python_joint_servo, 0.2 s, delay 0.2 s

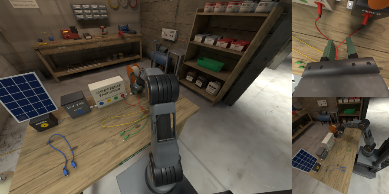R joints 23 22 94 24 48 -59, 565 -155 123, 40 16 -90, 37 -93 0, 32. Torso joints 386. Base. Camera 10 121 601, 63 -41 -66, -55 -84 0
arm.servo_j([0.405, 0.380, 1.643, 0.417, 0.839, -1.022])
arm.gripper.move(0.032)
torso.move(0.386)
base.move(0.000, 0.000, 0.000)

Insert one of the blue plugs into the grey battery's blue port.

arm.servo_j([0.301, 0.300, 1.785, 0.508, 0.956, -1.476])
